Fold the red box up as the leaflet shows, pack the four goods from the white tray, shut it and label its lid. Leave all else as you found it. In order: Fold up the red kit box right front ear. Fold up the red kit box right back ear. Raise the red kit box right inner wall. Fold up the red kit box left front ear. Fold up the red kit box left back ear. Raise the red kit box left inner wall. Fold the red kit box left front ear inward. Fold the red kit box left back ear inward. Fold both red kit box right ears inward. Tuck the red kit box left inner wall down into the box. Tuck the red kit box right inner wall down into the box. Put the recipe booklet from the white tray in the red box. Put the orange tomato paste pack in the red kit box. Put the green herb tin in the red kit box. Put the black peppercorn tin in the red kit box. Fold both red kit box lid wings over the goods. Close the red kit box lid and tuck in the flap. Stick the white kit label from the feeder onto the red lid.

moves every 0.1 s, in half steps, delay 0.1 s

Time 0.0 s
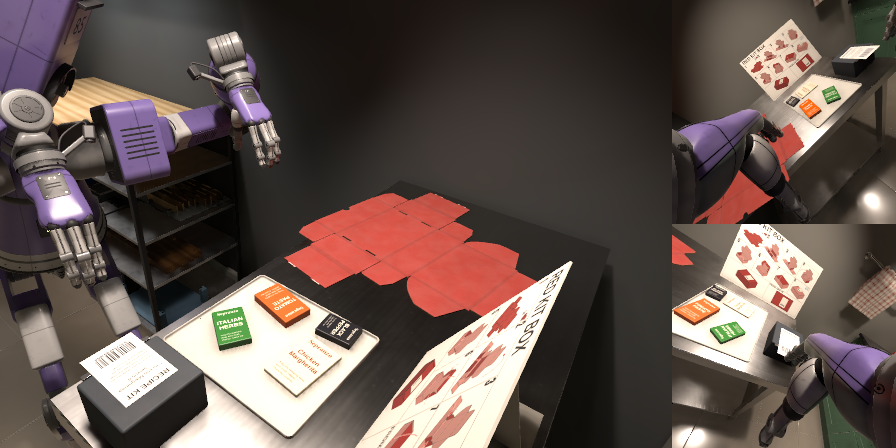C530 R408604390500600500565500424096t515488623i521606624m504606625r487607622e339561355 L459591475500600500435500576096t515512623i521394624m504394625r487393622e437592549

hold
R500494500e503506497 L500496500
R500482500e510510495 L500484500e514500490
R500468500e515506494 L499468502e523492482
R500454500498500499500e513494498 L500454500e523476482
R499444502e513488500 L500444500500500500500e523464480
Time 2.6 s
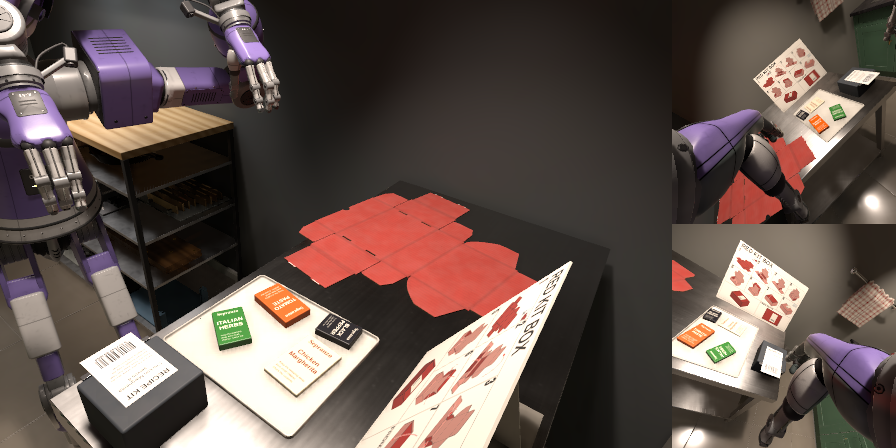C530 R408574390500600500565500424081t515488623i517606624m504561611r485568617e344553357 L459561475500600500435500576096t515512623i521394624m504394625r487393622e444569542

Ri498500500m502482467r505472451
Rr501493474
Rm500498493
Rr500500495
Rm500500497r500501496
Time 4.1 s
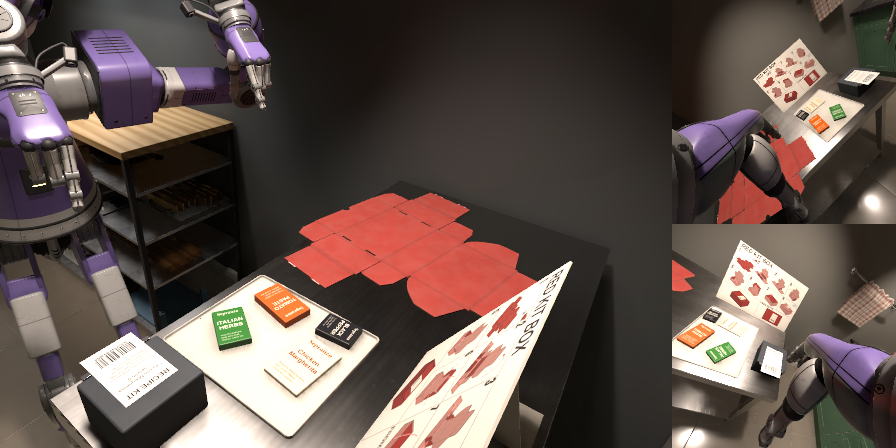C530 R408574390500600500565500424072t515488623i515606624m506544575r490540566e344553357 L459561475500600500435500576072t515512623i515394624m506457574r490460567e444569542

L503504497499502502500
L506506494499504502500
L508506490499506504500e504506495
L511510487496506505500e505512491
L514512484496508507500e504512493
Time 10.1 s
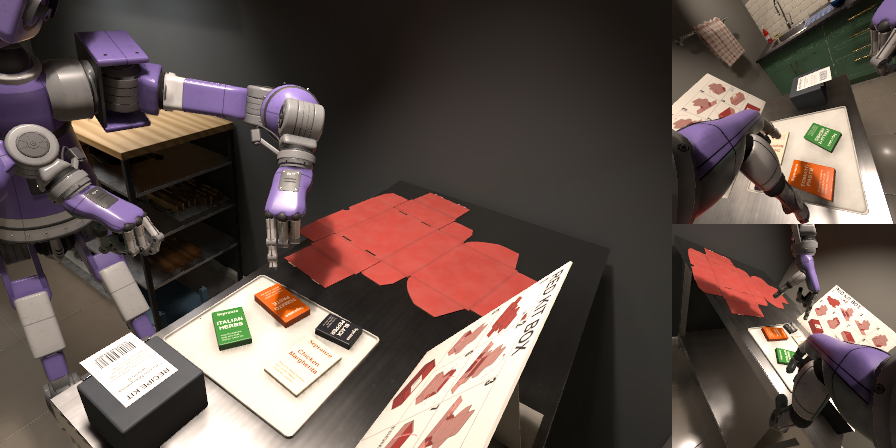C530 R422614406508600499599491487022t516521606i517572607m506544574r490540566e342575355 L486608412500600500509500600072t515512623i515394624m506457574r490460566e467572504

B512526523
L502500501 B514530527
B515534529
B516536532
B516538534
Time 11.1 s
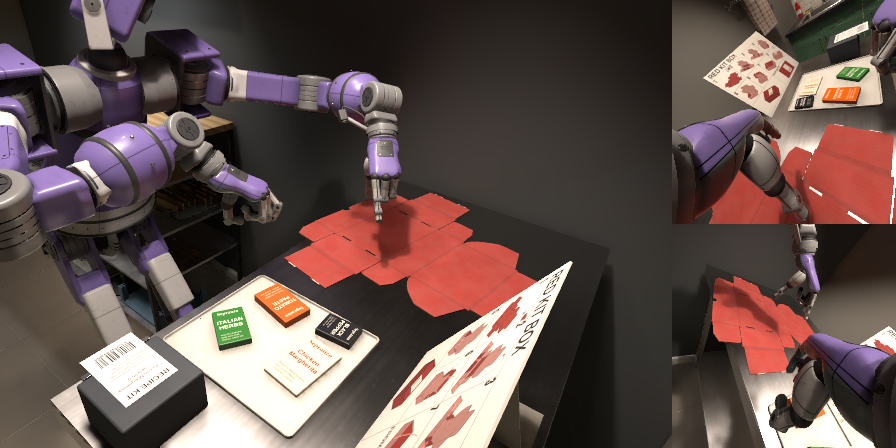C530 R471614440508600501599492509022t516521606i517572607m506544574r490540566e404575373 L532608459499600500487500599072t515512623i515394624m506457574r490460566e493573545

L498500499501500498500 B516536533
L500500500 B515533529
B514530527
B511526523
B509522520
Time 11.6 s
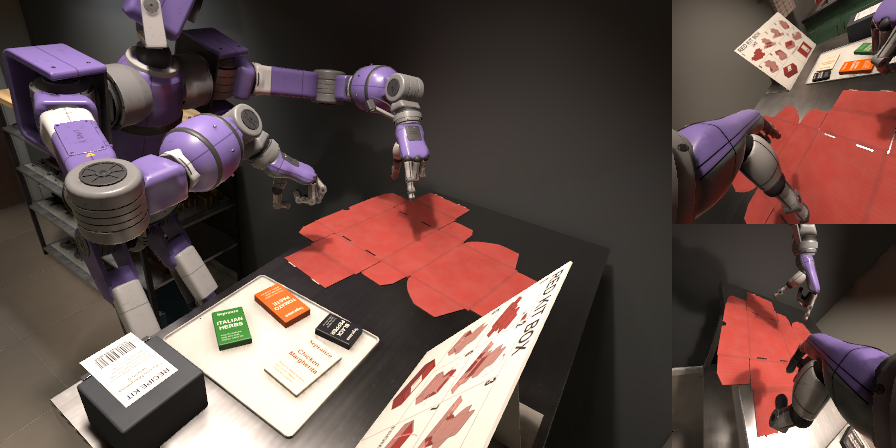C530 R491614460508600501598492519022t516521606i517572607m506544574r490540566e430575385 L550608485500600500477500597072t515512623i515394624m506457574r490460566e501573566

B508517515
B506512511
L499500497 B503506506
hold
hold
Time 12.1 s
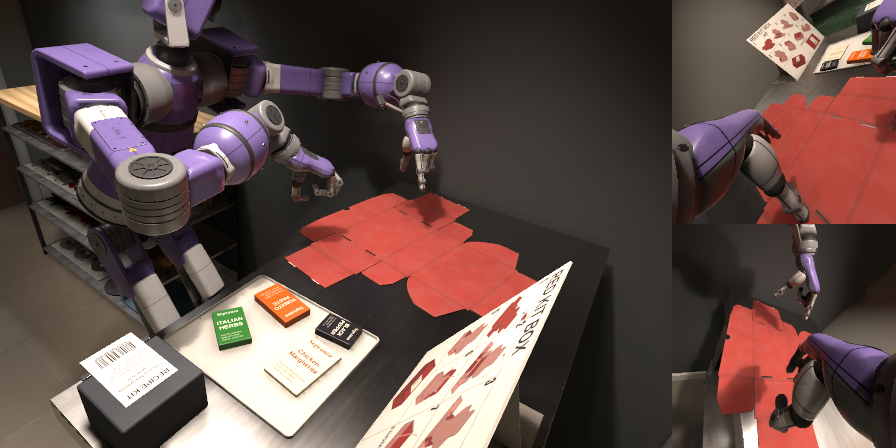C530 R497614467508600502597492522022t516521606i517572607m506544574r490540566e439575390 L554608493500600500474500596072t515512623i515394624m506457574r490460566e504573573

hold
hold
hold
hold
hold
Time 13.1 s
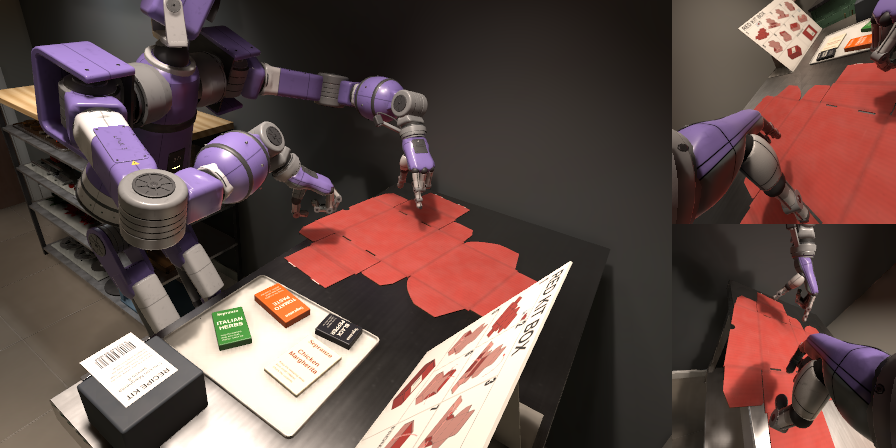C530 R497628467508600502597492522022t516521606i517572607m506544574r490540566e437584392 L555625494500600500474500597072t515512623i515394624m506457574r490460566e502579573

R500578500e485538506 L499588502
R500548500e491524503 L500564500
R500520500 L500542500
L500530500
L499528502
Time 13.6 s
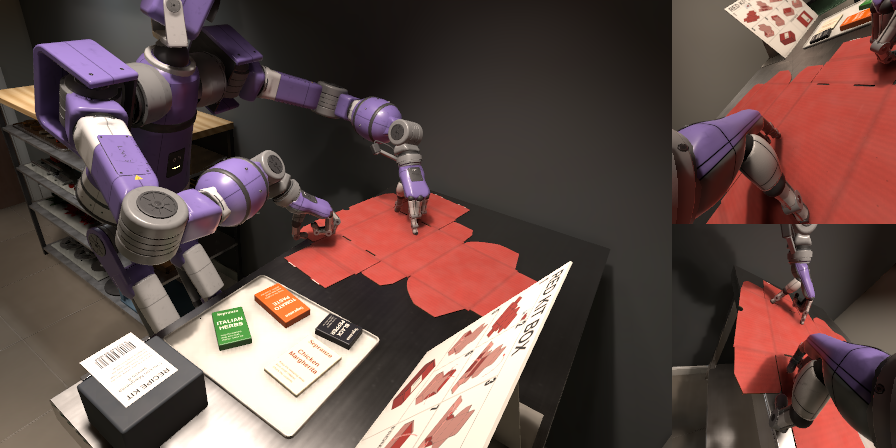C530 R497639467508600502597492522022t516521606i517572607m506544574r490540566e435590393 L555639494501600500474501596073t515514622i515394624m506457574r490460566e501584572

L499528502
L499528504t500497501
hold
Lt501496502
Lt501495502
hold
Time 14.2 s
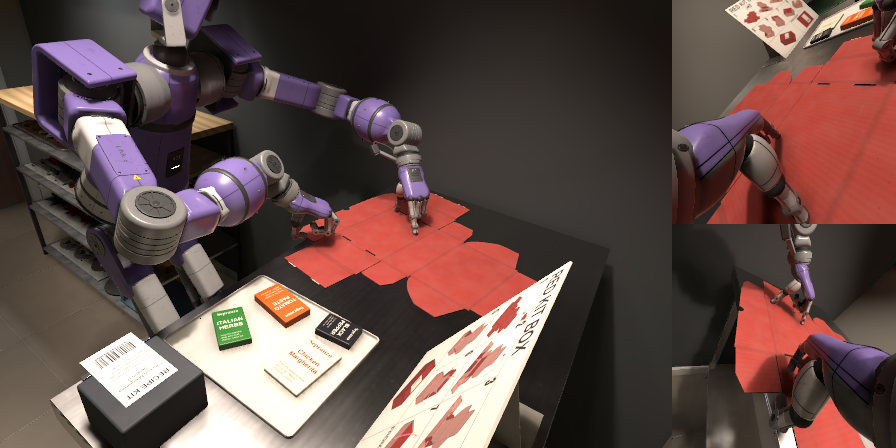C530 R497639467508600502597491522022t516521606i517572607m506544574r490540566e435590393 L555639493501600499474501596074t515514622i515395624m506457574r490460566e501584572

R506500500 Lt501494502
R507500498
Lt501494502i500499500
R504500499 Lt501494502
Lt502493503i501499500
hold
R504508499
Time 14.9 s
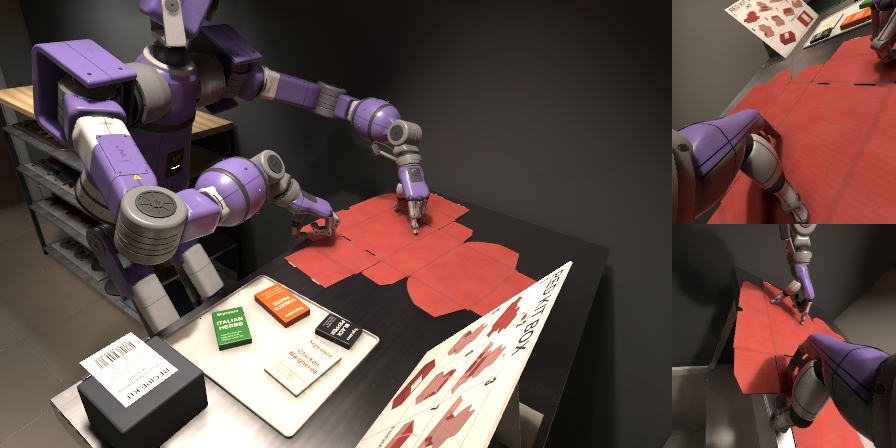C530 R497639467508600502597491522022t516521606i517572607m506544574r490540566e435590393 L555639494501600500474501596073t515514622i515394624m506457574r490460566e501584572

R506522502 Lt501492502
R509528505
R513518506
R515508507 Lt501491502
R514506509 Lt501491503
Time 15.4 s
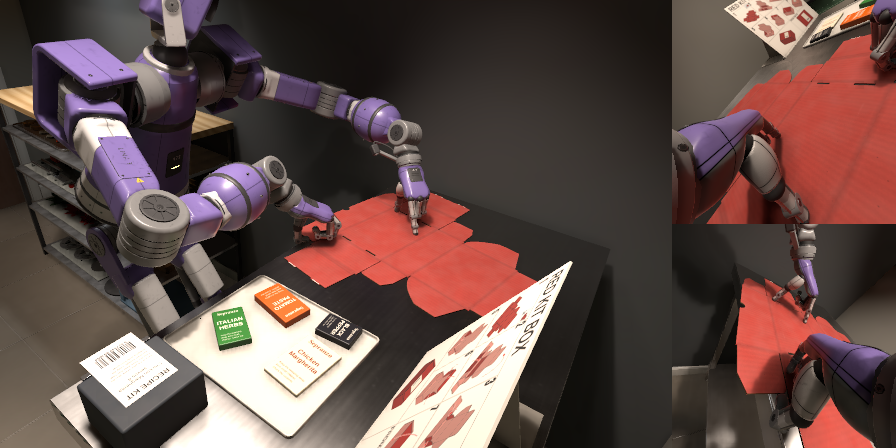C530 R499642468508600502597491522022t516521606i517572607m506544574r490540566e436592395 L555639494501600500474500596074t515514622i515394623m506457574r490460566e501584571

R512506508506500494500t501500501
R509502503516500482500 Lt501490503
R506500500523502474500t504501500 Lt502490503
R505500497526502471500t504502500e437536479 Li501501500
R504498499529500470500 Lt503490503
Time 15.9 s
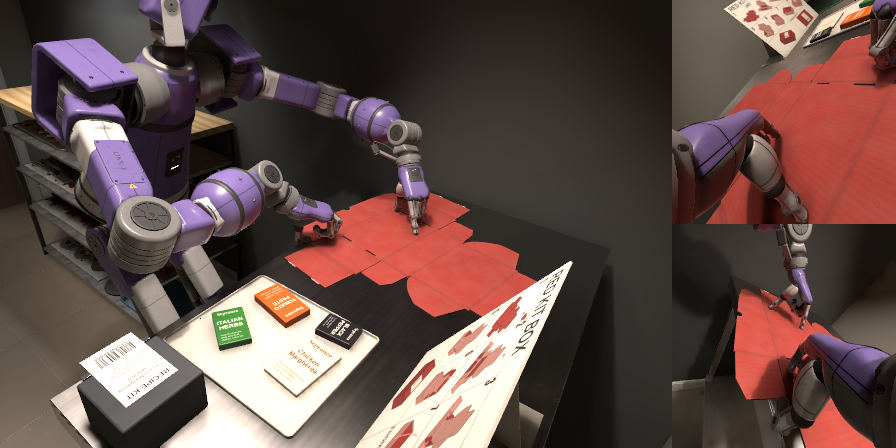C530 R499641469520597512595478520023t514520606i517572607m506544574r490540566e428597391 L555639494501600500473500596073t514513623i515393623m506457574r490460566e501584571

R504496499529500470500t505503500
R504492501525502470500 Li501502501
R505484504516504471500 Lt503489503
R510472508509504478500t504504499 Lt504489503
R516460514504502489500 Li501503501
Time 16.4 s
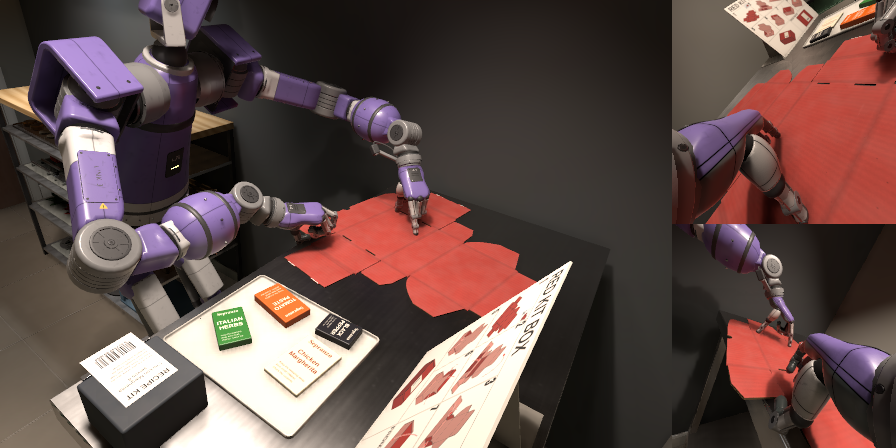C530 R500637469542586529587453514024t517519607i517572607m506544574r490540566e415605390 L555639494501600500474500596073t514513622i515393623m506457574r490460566e501584572

R527456520496502501500t503505499e549478506
R539456530487502513500 Li501504501
R547464537480500523500 Lt506488504i501505502
R553474545474500529500t501503501 Li501507502
R556492548472500529500t499501502 Li501509503
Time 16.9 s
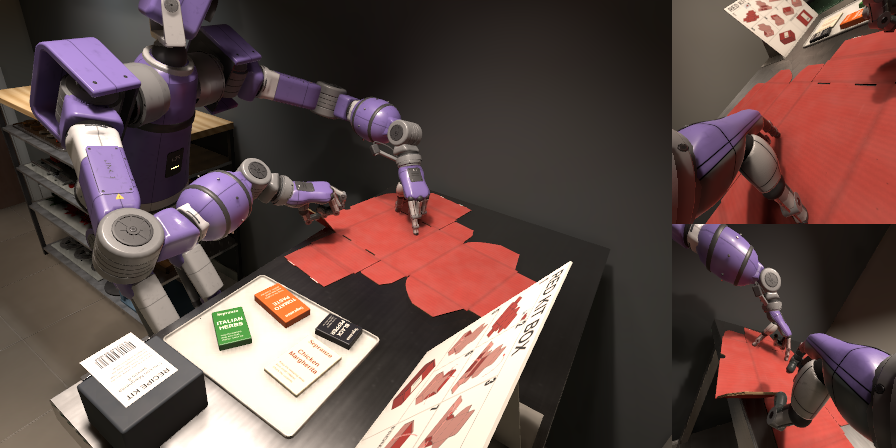C530 R506626475535591522591461517019t520524605i517572607m506544574r490540566e435594395 L555639494501600500474500596073t514513623i515393623m506457574r490460566e501584572

R559508551474500529500 Li501510503
R558524548477502526500t498497503e588464579 Lt506487504i501511503
R552536547478500522500t498497502 Li500512503
R544540538482500517500t498497501 Li500513503
R534546530484500516500 Lt506486504i500514503
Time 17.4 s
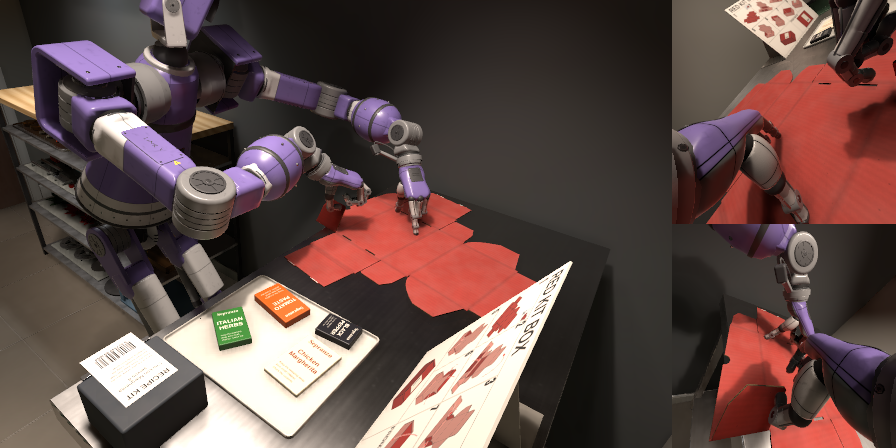C530 R518630486513599501596487523020t517523607i517572607m506544574r490540566e455587414 L555639494501600499474501597073t515514622i516395624m506457574r490460566e501584572

R527548521487500513500t499498500
R520548515491500510500 Lt506485504
R514540509494500506500
R507522504 Lt506484504
R504490501
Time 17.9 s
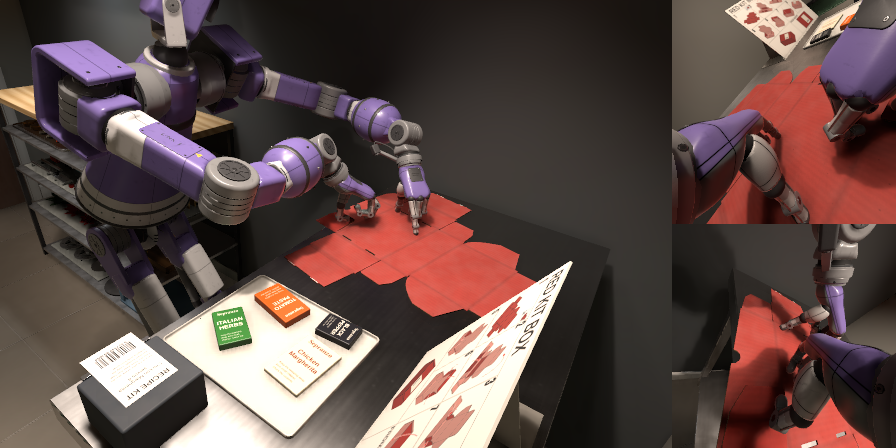C530 R523640491504600492597498523022t515521606i517572607m506544574r490540566e459588423 L555639494501600499474501597073t515514622i515395624m506457574r490460566e501584572

R504444501e510466495 Lt506483504
R506408487501502498500t501500501e510446482
R507408460503504499500t501500500e500448462 Lt506482505
R509442427504508499500e483470444
R514480401504510499500t500501499e466490432
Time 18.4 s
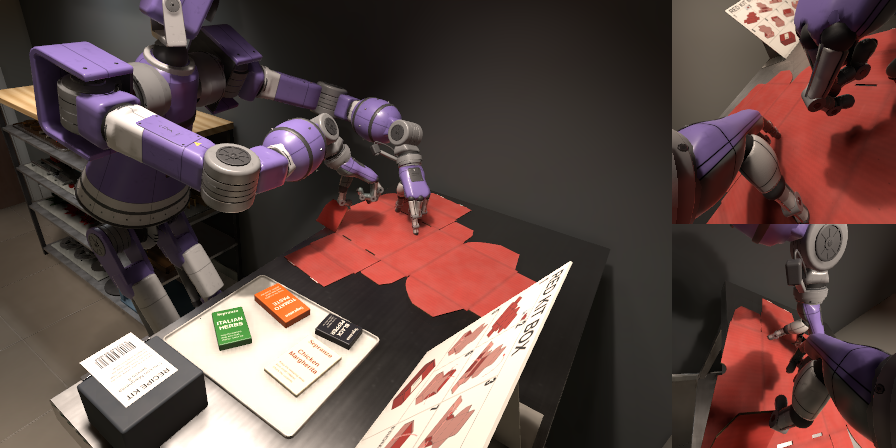C530 R524624486505600493598497521022t516520607i517572607m506544574r490540566e459579416 L555639494501600499474501597073t515514622i515395624m506457574r490460566e501584572

R517504385505512497500e453504426
R515516383505512497500e449508431 Lt506482505
R514520380505512497500e448508434 Lt506482505
R515518379505512497500 Lt507482505
R514518380505512497500
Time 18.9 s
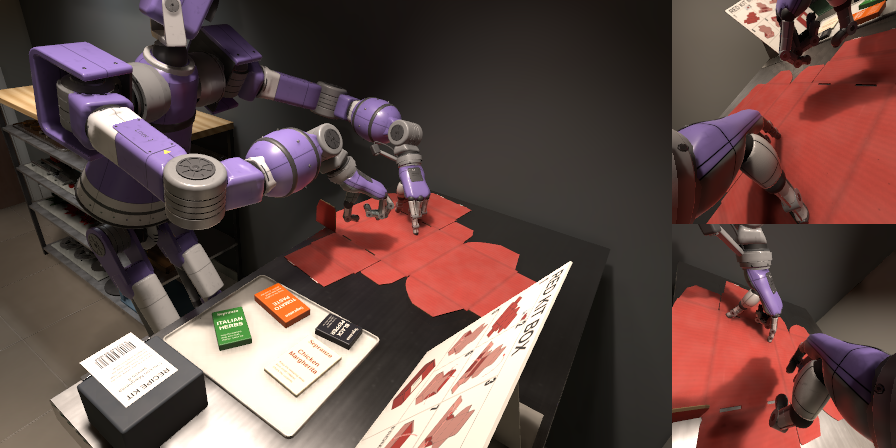C530 R527625457507600497599494511021t516521606i517572607m506544574r490540566e446581399 L555639494501600499474501597072t515513622i515395624m506457574r490460566e501584572

R516518381505512497500 Lt507481504
R515534397505510497500
R510562425503508499500
R506568458e482524496
R505548478500502500500
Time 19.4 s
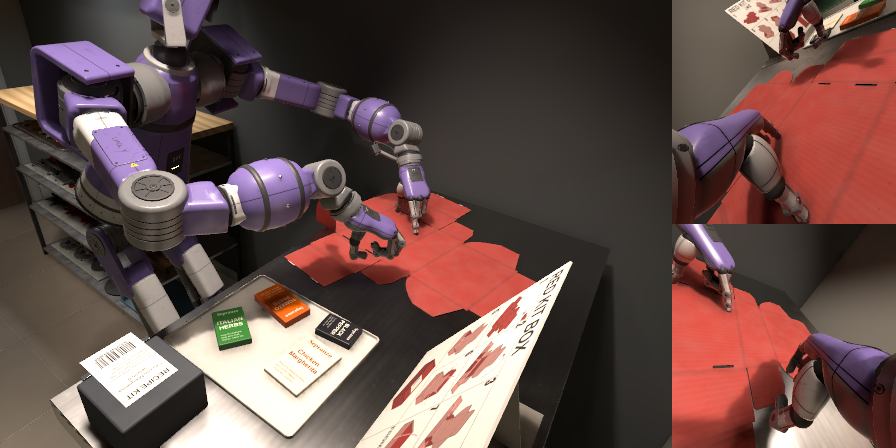C530 R529635432508600500600492502021t516521606i517572607m506544574r490540566e437585392 L555639494501600499474501597072t515513623i515395624m506457574r490460566e501584572

R505518491
L495528503501500503500t506481505
hold
R504502501
Li500513503
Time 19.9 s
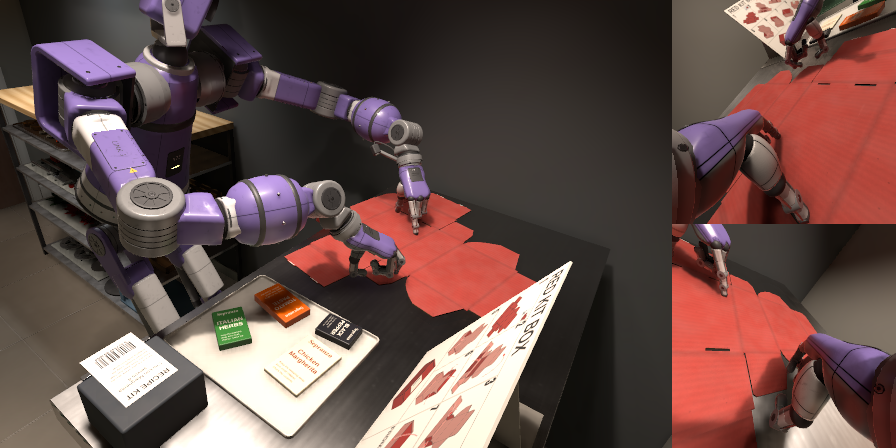C530 R530639431509600500600491502021t516521606i517572607m506544574r490540566e437586392 L555639494501600499475501597071t515512623i515395624m506457574r490460566e501584571

hold
hold
Lt506482504
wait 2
Lt506482504
hold
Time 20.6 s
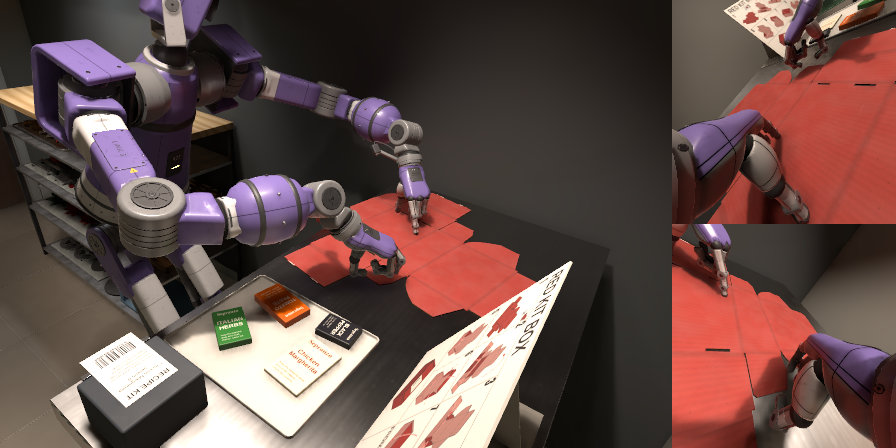C530 R530639431509600500600491502021t516521606i517572607m506544574r490540566e437586392 L555639494501600500475501597072t515513623i515395623m506457574r490460566e501584571

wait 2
Li501513503
R502506501
R503520505500502500500
R503532509500504500500
R507526511
R512512508
R514506509 Lt505482504
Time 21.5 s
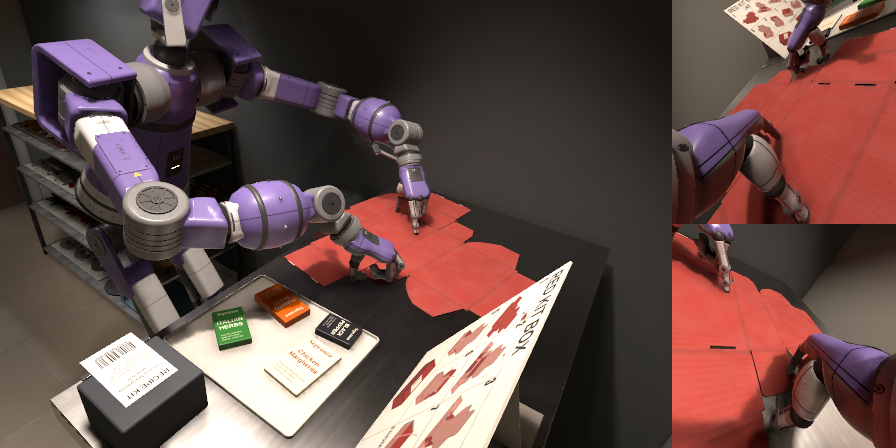C530 R531642433509600500600491500021t516522606i517572607m506544574r490540566e438588394 L555639494501600500475501597072t515513623i515395623m506457574r490460566e501584571

R512506508503500497500t501499501
R511504506513500485500t502500501 Li502513504
R505502504523500476500t504500501
R502500501526500471500t505501501 Lt506481504
R502498501529500470500 Li502513503
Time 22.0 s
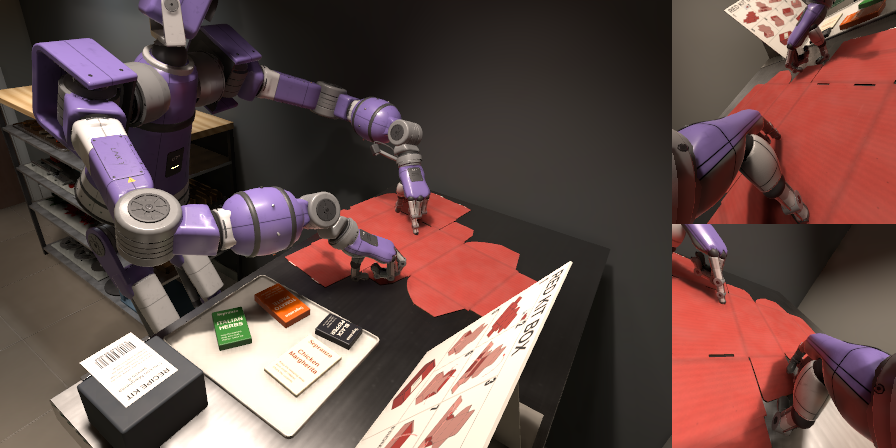C530 R532641433522597512598478498023t513520606i517572607m506544574r490540566e432593392 L555639494502600500474501597071t515512623i515396624m506457574r490460566e501584571

R501498503529500470500t506501500 Lt506482504
R501494504525500470500t506502500 Li502513503
R504486508516502471500t507502499 Lt505483504
R510474509506504475500t507502500e477534507 Lt505484504
R514462515501504485500
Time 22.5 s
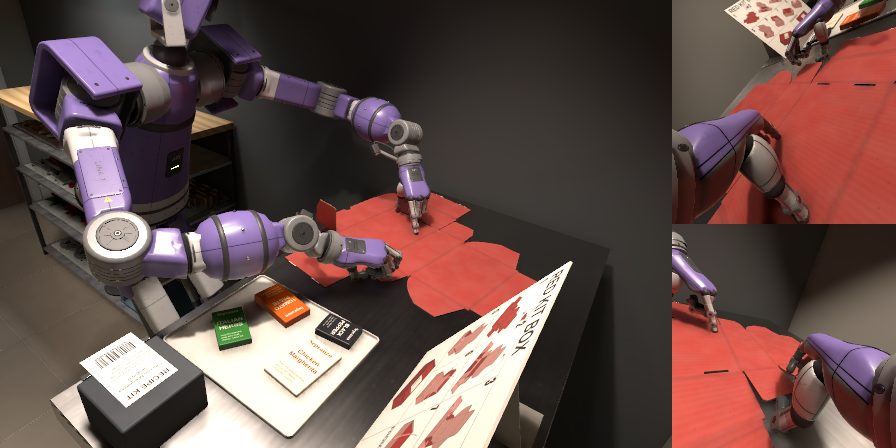C530 R532637433543586526590457492023t515520606i517572607m506544574r490540566e422601390 L555639494502600499474501597071t515513623i515396624m506457574r490460566e501584572

R524456523496502499500 Lt505484504
R536456533489502513500t506502500 Lt506485504i503512503
R543462542482500522500
R550472548476500528500t504501502 Lt505485504
R553488551474500529500
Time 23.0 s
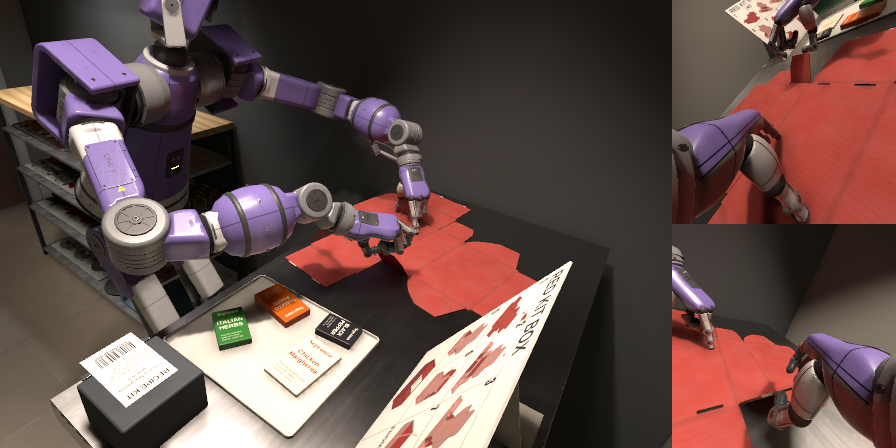C530 R539626440535592516594465496019t520524604i517572607m506544574r490540566e435592393 L556639494502600499474501597071t515513623i515396624m506457574r490460566e501584572

R558504553474502529500t501498503
R558522553474502527500t500496503
R555532550477500524500t499496502e579470587
R546538540481500519500t498498501
R536546531484500516500t498498501
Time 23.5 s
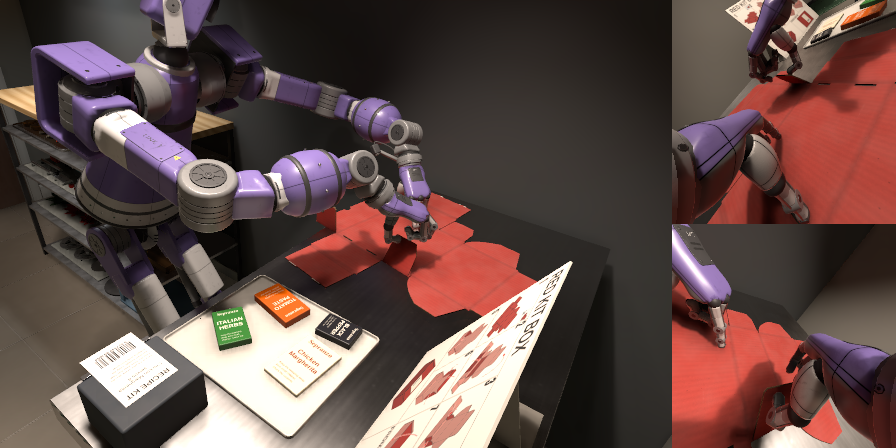C530 R551631451513599497599487501022t520520608i517572607m506544574r490540566e456583413 L556639494501600499474501597071t516513623i516396624m506457574r490460566e501584572

R529548522487500515500t498499500
R522548516488500511500t498500500
R515540511492500506500t498500499
R507526504t499501499 Lt504485504
R504502501
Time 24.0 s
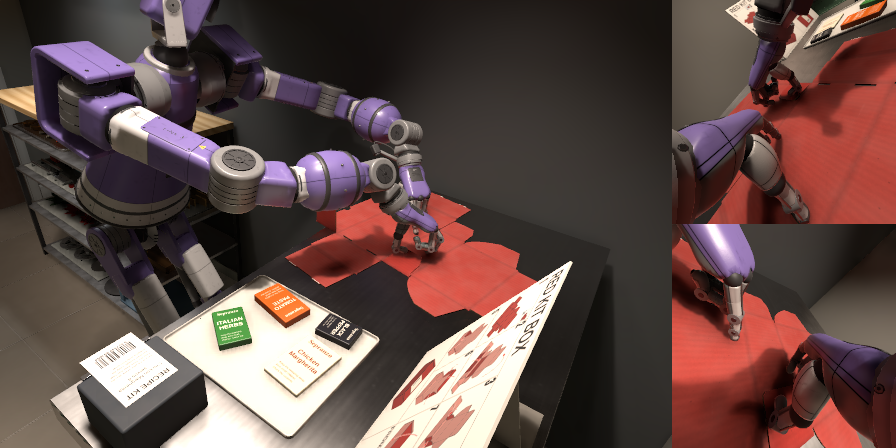C530 R555640455505599489600495502023t516520606i517572607m506544574r490540566e462584426 L556639494502600499474501597071t515513623i515396624m506457574r490460566e501584572

R504460499
R499420497e504450474
R480406491502498501500e493444449 Lt504485504
R453426484502496501500e477462429
R423466477504494501500e454494409 Li501512503
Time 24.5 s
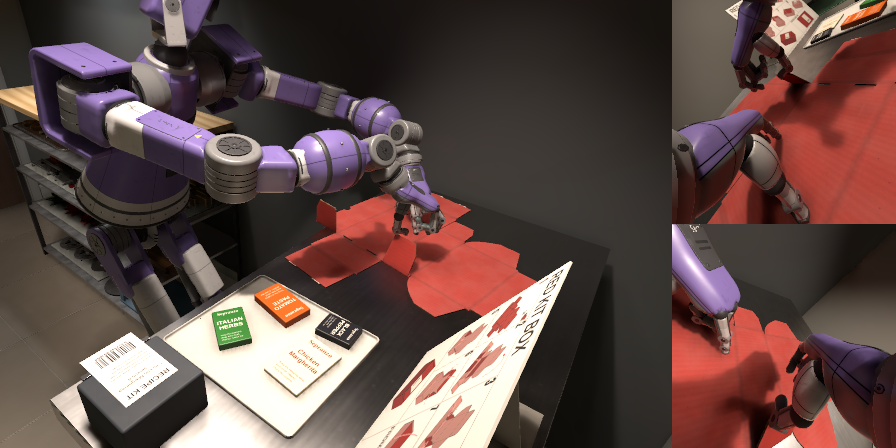C530 R551624454505599489600495503022t516521607i517572607m506544574r490540566e460576417 L556639494501600499474501597071t515513623i516396624m506457574r490460566e501584572

R406496471506490500500e438510402
R397514468508490501500e426518404 Lt503486504
R395514468506490500500
R392516469506490500500
R396516470506490500500
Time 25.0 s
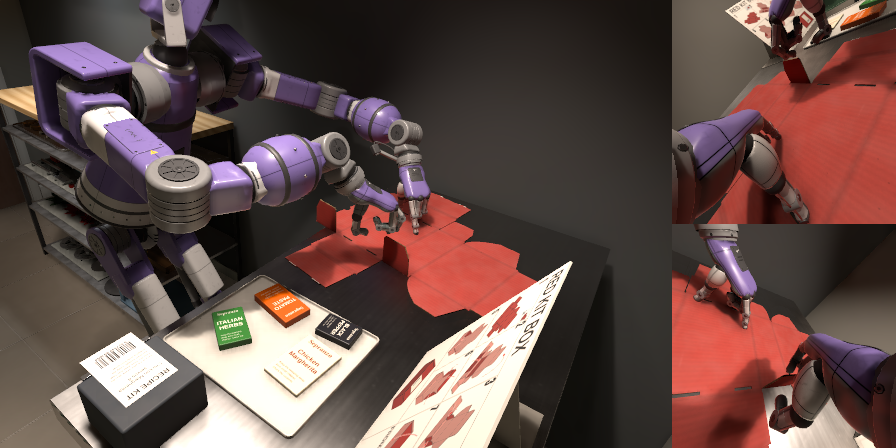C530 R525624446508599494599492511022t516521607i517572607m506544574r490540566e442579394 L555639494501600499474501597071t515513623i515397624m506457574r490460566e501584572

R397518468508490503500
R395518468508490503500 Li502512503
R395520468506490502500e398500445
R408530474506490500500e406500459
R432554482504492501500
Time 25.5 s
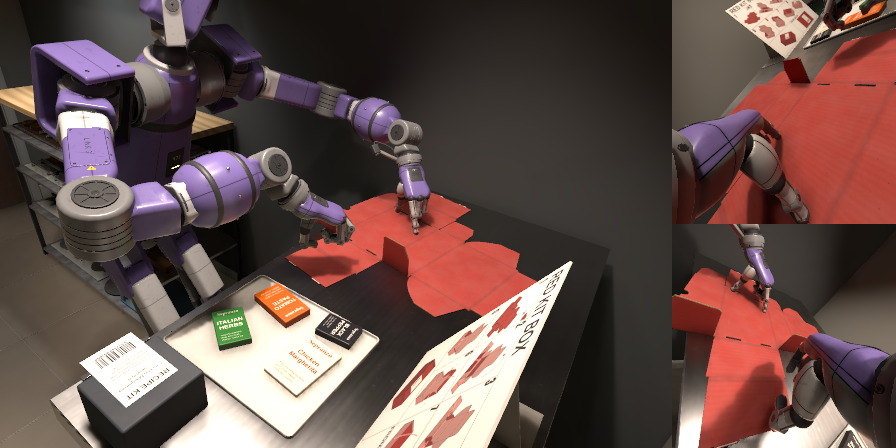C530 R499629439509600500598491519022t516521607i517572607m506544574r490540566e418581380 L555639494501600499474501597071t515513623i515397624m506457574r490460566e501584572

R459568489504496501500
R483552494
R495526496 Lt504487504
hold
hold
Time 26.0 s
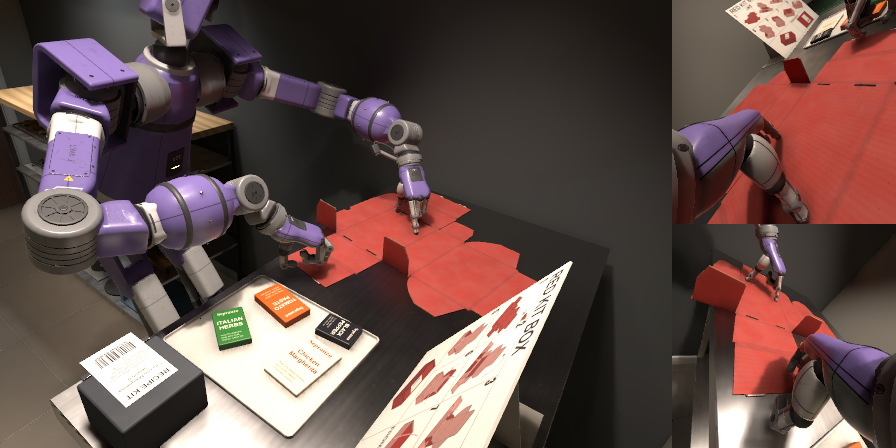C530 R493639437509600502597491520022t516521607i517572607m506544574r490540566e411586379 L556639494501600499474501597071t515513623i515397624m506457574r490460566e501584572

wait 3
R502502501
R500502500 Lt503487503
hold
hold
Li503512503
hold
hold
R503502499
hold
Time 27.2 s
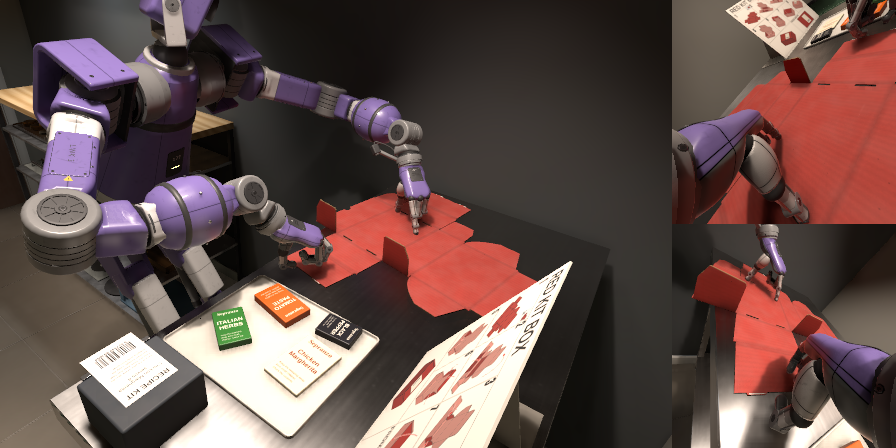C530 R493639437509600502597491520022t516521607i517572607m506544574r490540566e411586379 L556639494501600499474501596072t515513623i515397624m506457574r490460566e501584572

Lt503486504i502512503
Lt503485504
hold
hold
Lt504485504
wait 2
Lt504485504
R506510500500498500500
R511526499 Lt503484504
R514530502499498502500
R513520506
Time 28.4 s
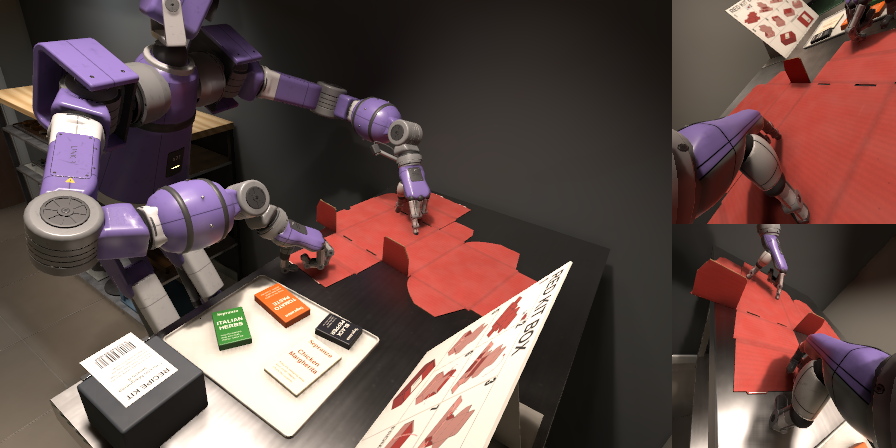C530 R494642437509600502597491521022t516521606i517572607m506544574r490540566e412587380 L556639494501600499474501596071t515513623i515397624m506457574r490460566e501584572

R514510509
R514508509
R512506508506500494500t501500501
R508504503516500482500t502501501
R504502499524500472500
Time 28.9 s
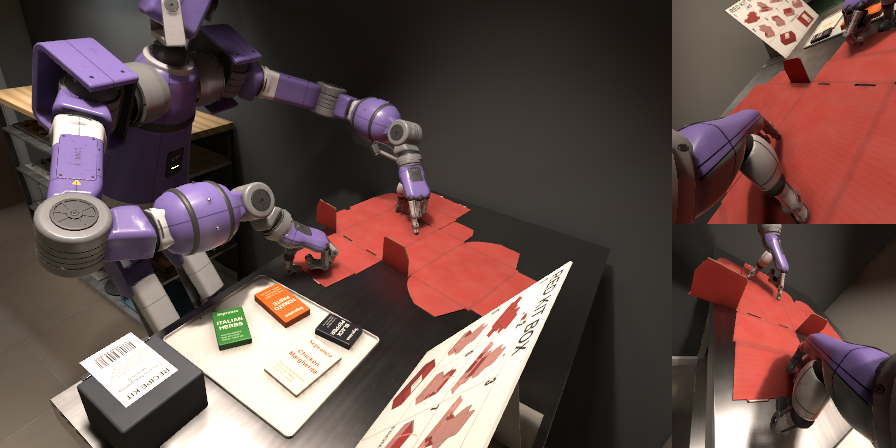C530 R496642439513599506597486521024t514519607i517572607m506544574r490540566e411589380 L555639494502600499474501596071t515512623i515396624m506457574r490460566e501584572

R503500499527500469500 Lt504484504
R503498499529500470500t504503500
R502496501529500470500
R502494501526500471500 Lt505484504
R503488503523500474500t504504499
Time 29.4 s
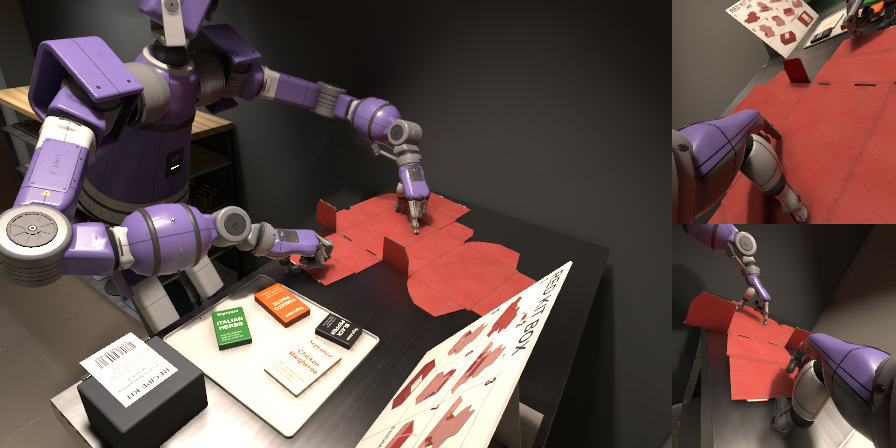C530 R496639438536589528590459515023t515519607i517572607m506544574r490540566e396593379 L555639494502600499474501596071t515512623i515396624m506457574r490460566e501584572

R510476508517500480500t504504499
R516460514513500485500
R524450523509500490500t504505499
R534448530e531500502
R541458537501502498500e549500504
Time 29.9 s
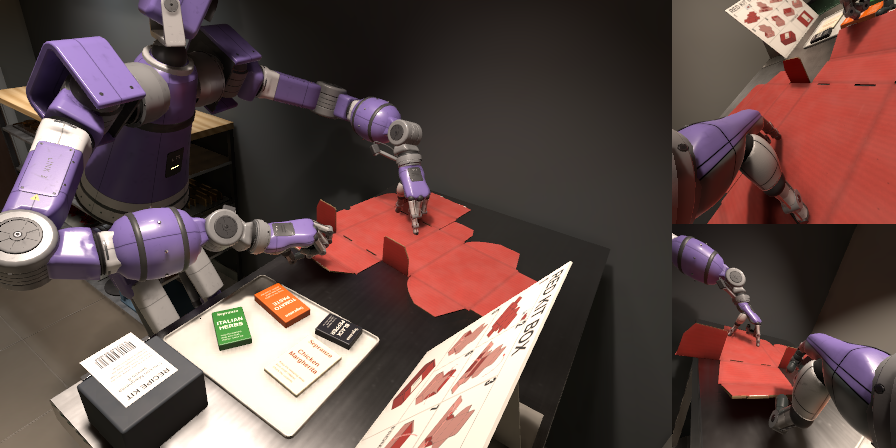C530 R499628441545582536585449511021t517522605i517572607m506544574r490540566e395594380 L555639494502600499474501596071t515512623i515396624m506457574r490460566e501584572

R544470540497502503500t503503501e561500505
R520492517494502506500t502501502e534496501
R480516479493500508500t501498503
R455538458494500506500t498497502i500499500
R463552465494500506500t498501500i500496499m500500498r500500499
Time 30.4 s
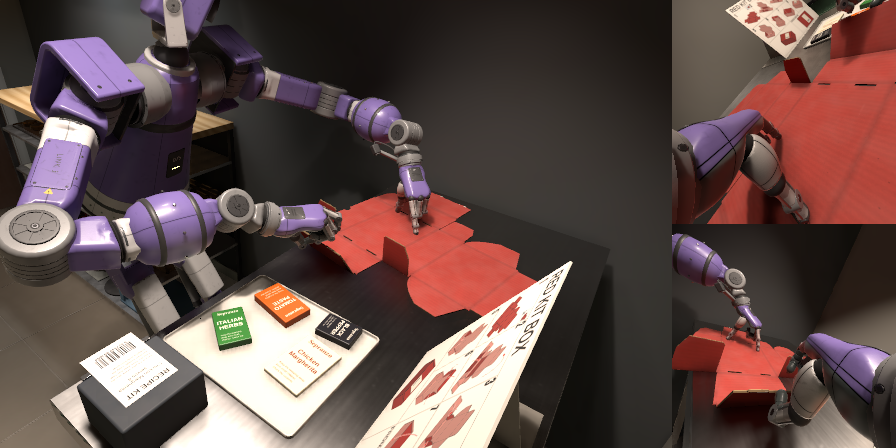C530 R499627441541585532587453513019t519524606i517572607m506544574r490540566e397591378 L556639494501600499474501596071t516512623i516396624m506457574r490460566e501584572

R478558478493500508500t498499500i500499500m501500500r500500501
R484560484493500508500i500500501r500500501 Lt504485504
R496550494494500506500t500500501i500500501m500500501r500500501
R513534511496500505500t500504499i500497499m500500499r500500498
R529512526t500503500i500496500m499500500r500500499
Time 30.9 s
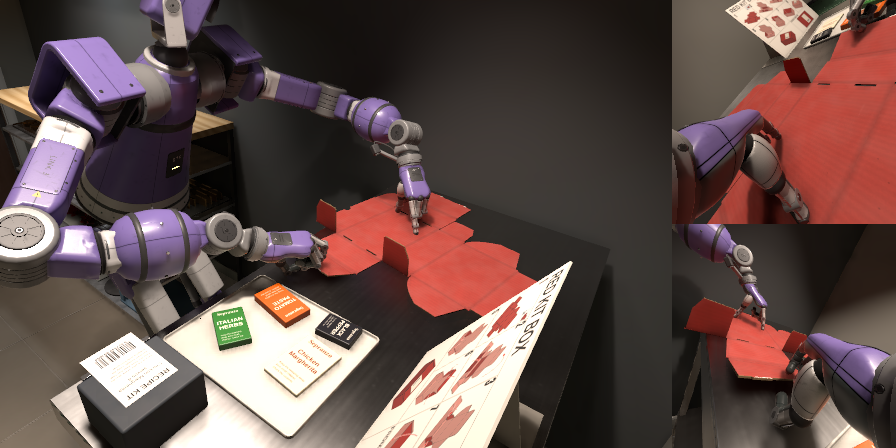C530 R495639438537589528590458515017t517525606i517570607m506544574r490540566e395593379 L555639494502600499474501596071t515512623i515396624m506457574r490460566e501584572

R536508533t500502500i500498500
R532488530501500498500t501504499i501496499m500500497r500500498
R524460523499496497500t501507498i501494497r500500497 Lt504486504
R523434520493492502500t501505498i501496498m500500497r500500497e542456488
R525424525487488508500t501506498i500497499m500500497r500500497e565434488
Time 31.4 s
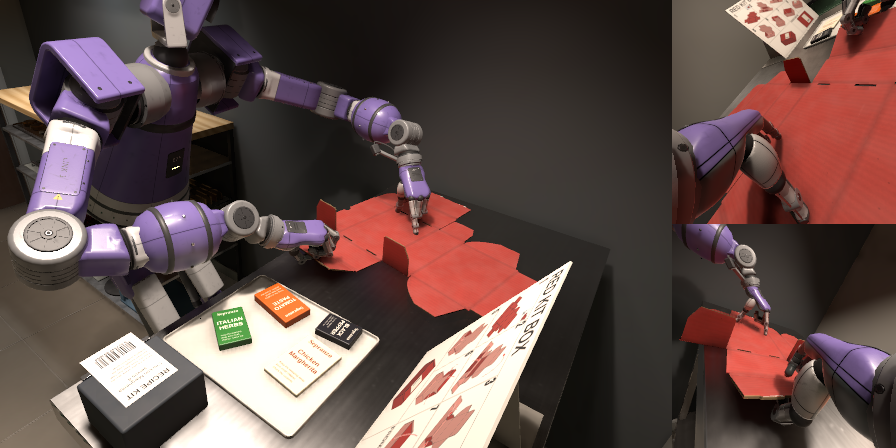C530 R501632445535590527590460519011t516527606i518563605m506543571r490541563e405592380 L556639494502600499474501596071t515512623i515397624m506457574r490460566e501584572

R532428532483486513500t501505499i500500501m500500497r500500497
R533440534480486515500t502507497i500499500m500500497r500500497 Lt504487504
R533452534482486515500t502505497i500501500m500500497r500501497
R533462534484488516500t502506497i500499500m500500497r500501498 L495530503
R543464542484490518500t502506497i500499500m500500497r500501498
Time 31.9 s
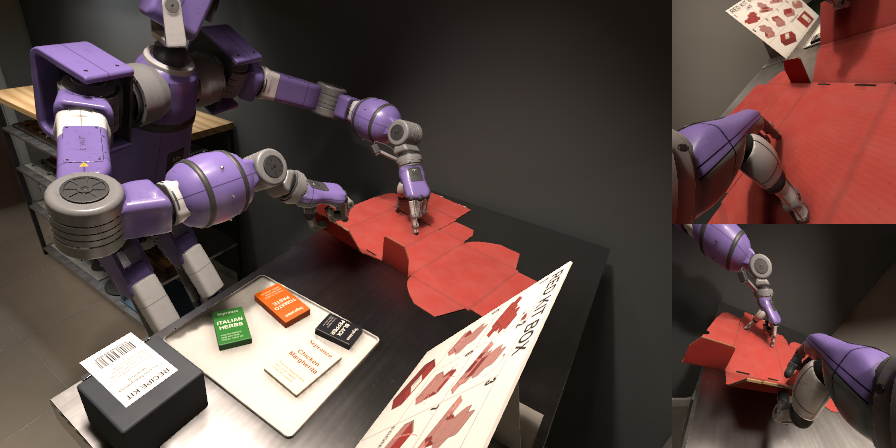C530 R508618452521597515590475535009t516529607i518562605m506544566r490544558e424577381 L556639494502600499474501597071t515513623i515397624m506457574r490460566e501584572

R565456559480492521500m500501498
R584460576479492525500m500501498r500499499e630436585 Lt504487503
R594480586479492525500m500501498r500499499e627446607 Lt504487503i502512503
R583496576486494518500t502504497m500500499r500499500e599466602
R558500553493498508500t502501499i500502501m500500502r500500502
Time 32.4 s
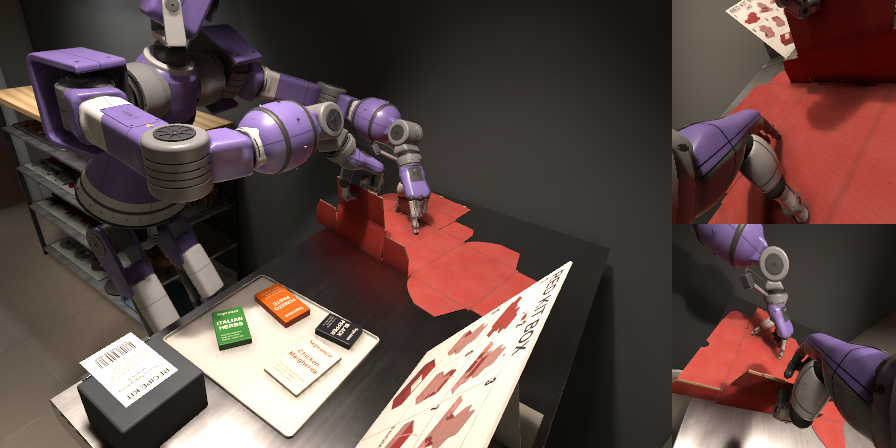C530 R525611468502600499589499545009t516530607i518561605m506546564r490544556e452564402 L556639494501600499474501597072t516513622i516397624m506457574r490460566e501584572

R535478528t501496500i499507502m500498505r501495506
R517442512t501490500i498513502m500498508r500498506 Lt503486504
R508430503t498484503i497517505m500497506r500499506
R504456499t498480510i498518512m500499505r500500505 Li501512503
R504486499t498478514i499516516m500500502 Lt503486504
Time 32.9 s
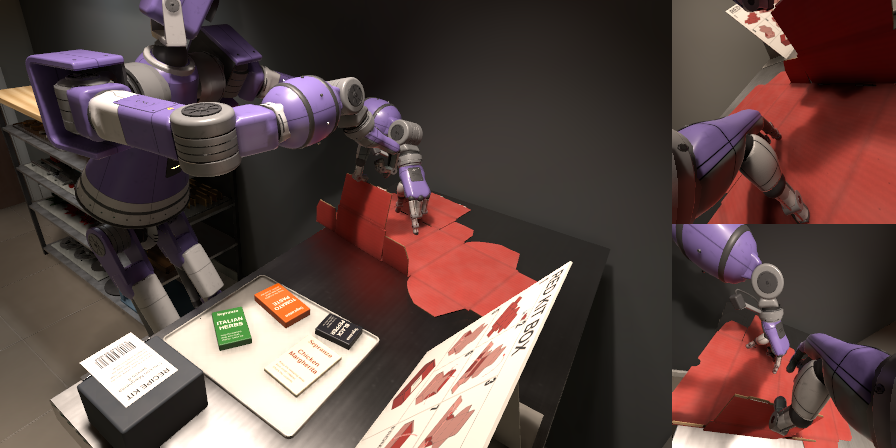C530 R529600472502600498589499545035t515512612i515581614m506543573r490541565e456559407 L556639494501600499474501597071t515513623i515397625m506457574r490460566e501584572

R504498499t501487512i500509512
Rt503494506i500505505 Lt503485504
Rt501501502i500503501
Rt501501501i500502500
hold
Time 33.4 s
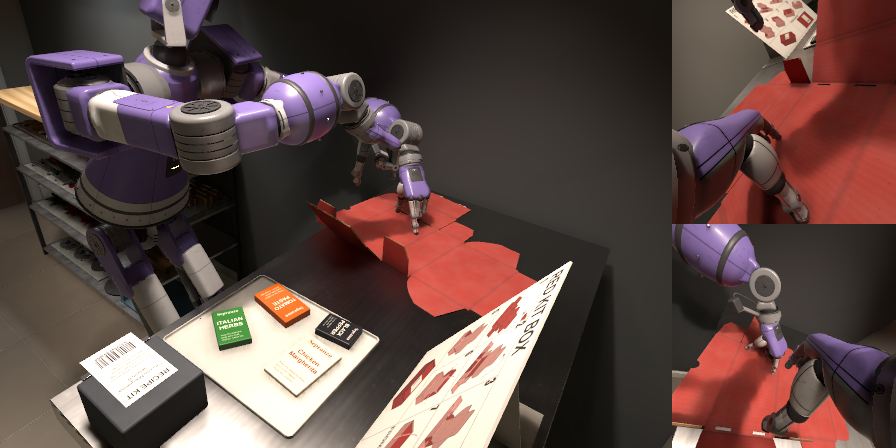C530 R529600472502600498589499545053t516500624i515593625m506543574r490540566e456558407 L555639494501600499474501597071t515513623i515397625m506457574r490460566e501584572

Rt499500500
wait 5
Lt504486503
hold
hold
hold
